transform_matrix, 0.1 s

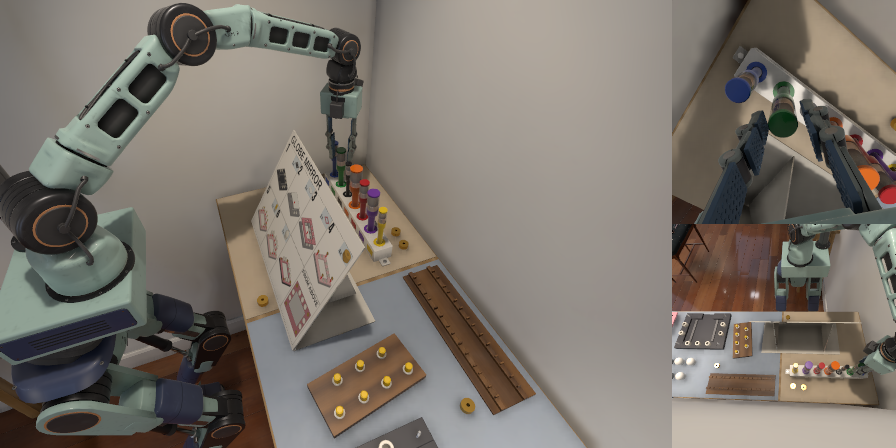R 633 239 156, 1 1 -100, 79 -61 0, 40. Base. Camera 309 -559 714, 26 67 -70, 93 -36 0
matrix: 0.613 0.790 0.006 0.633 0.790 -0.613 0.006 0.239 0.008 0.002 -1.000 0.156; gripper: 0.040
base: 0.000 0.000 0.000

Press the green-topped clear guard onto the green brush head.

matrix: 0.614 0.790 0.006 0.634 0.790 -0.614 0.006 0.239 0.008 0.002 -1.000 0.185
